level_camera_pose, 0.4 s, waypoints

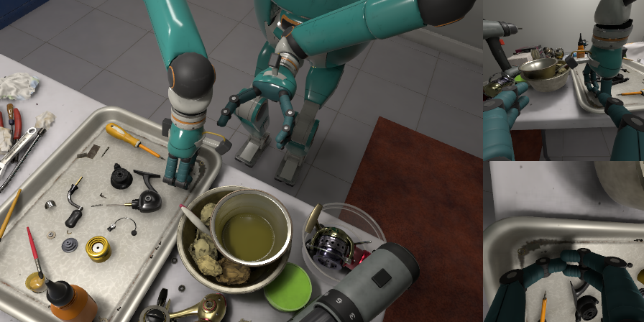R -57 625 393, -7 98 -21, -29 -22 -93, 0, tips 0 -5 128, 12 4 130, -12 5 130. L 71 536 460, -41 23 -89, -88 16 44, 108, tips 0 63 145, 12 -62 147, -12 -62 147. Camera 1375, 8 81 58, 100 -9 0
R486656348493598479471478407000t500500500i500500500m500500500 L518634365459523411412516544108t500500500i500500500m500500500

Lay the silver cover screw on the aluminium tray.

R485657348493597479471478407000t500501499i500498499m500498498
